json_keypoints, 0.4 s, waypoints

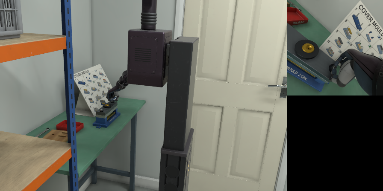R 393 -459 93, -1 -1 -100, 100 -5 -1, 3, tips 14 28 89, 15 50 92, 6 38 53, -8 35 48, -18 35 43. Base. Camera -247 1107 663, 25 -92 -30, -96 -28 4
{"arm": {"points": [394.0, -458.2, 213.1, 381.5, -458.2, 93.2, 404.4, -459.4, 93.0], "thumb": [14.2, 28.4, 89.2], "index": [15.1, 50.2, 91.7], "middle": [5.6, 37.7, 53.1], "ring": [-8.2, 35.0, 47.8], "little": [-18.0, 34.6, 42.9]}, "base": [0.0, 0.0, 0.000]}

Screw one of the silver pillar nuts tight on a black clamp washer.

{"arm": {"points": [392.8, -457.4, 212.7, 383.2, -451.7, 92.8, 400.0, -462.4, 92.6], "thumb": [15.0, 33.2, 87.3], "index": [17.0, 42.3, 87.5], "middle": [5.6, 37.5, 53.5], "ring": [-9.0, 35.7, 47.2], "little": [-17.8, 34.7, 42.8]}}
